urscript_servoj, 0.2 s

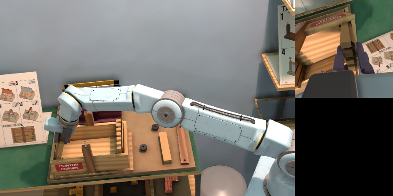R joints -6 73 22 27 -34 74 -129, 825 175 168, 28 20 -94, 80 49 34, 24. Torso joints 588. Base. Camera 40 873 1218, 39 -64 -66, -88 -46 -7
servoj([-0.1098, 1.2810, 0.3836, 0.4725, -0.5971, 1.2886, -2.2465])
rq_move(170)
set_torso([0.588])
set_base([0.000, 0.000, 0.0000])

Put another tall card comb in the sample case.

servoj([-0.0949, 1.2615, 0.4085, 0.5271, -0.5699, 1.1795, -2.2081])
rq_move(177)
